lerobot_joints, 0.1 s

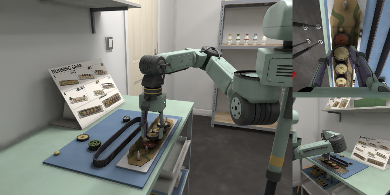R joints 65 106 -74 134 -67 90 -19, 546 33 63, 0 0 -100, 100 1 0, 47. Torso joints 619. Base. Camera 302 706 417, 35 -89 -29, -93 -37 -1
{"j1.pos": 65.3, "j2.pos": 106.3, "j3.pos": -73.9, "j4.pos": 134.4, "j5.pos": -67.4, "j6.pos": 89.7, "j7.pos": -19.3, "grip.pos": 39, "t1.pos": 618.9, "forward.pos": 0.0, "left.pos": 0.0, "turn_left.pos": 0.0}

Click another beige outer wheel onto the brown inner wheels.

{"j1.pos": 65.3, "j2.pos": 106.0, "j3.pos": -74.7, "j4.pos": 134.8, "j5.pos": -68.2, "j6.pos": 89.2, "j7.pos": -19.1, "grip.pos": 32, "t1.pos": 618.9, "forward.pos": -0.1, "left.pos": 0.0, "turn_left.pos": 0.0}
